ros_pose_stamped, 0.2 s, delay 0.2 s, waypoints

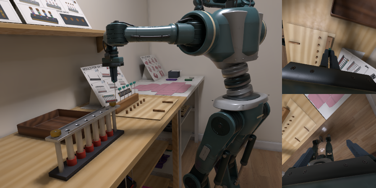R 361 -208 423, 0 0 -100, 0 -100 0, 110. L 478 375 203, 0 0 -100, 87 50 0, 7. Base. Camera -526 937 377, 78 -58 -23, -60 -80 -5
right_pose: {position: {x: 0.3611, y: -0.2080, z: 0.4231}, orientation: {x: -1.000, y: 0.000, z: 0.000, w: 0.001}}
right_gripper: {position: 0.1100}
left_pose: {position: {x: 0.4783, y: 0.3751, z: 0.2034}, orientation: {x: 0.502, y: 0.865, z: 0.000, w: 0.001}}
left_gripper: {position: 0.0066}
base: {forward: 0.0000, left: 0.0000, turn_left: 0.000}

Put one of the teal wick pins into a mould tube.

right_pose: {position: {x: 0.3610, y: -0.2078, z: 0.4237}, orientation: {x: -1.000, y: 0.000, z: 0.000, w: 0.000}}
left_pose: {position: {x: 0.4146, y: 0.4234, z: 0.2434}, orientation: {x: 0.498, y: 0.867, z: 0.001, w: -0.003}}
left_gripper: {position: 0.0000}
base: {forward: 0.0000, left: 0.0004, turn_left: 0.000}
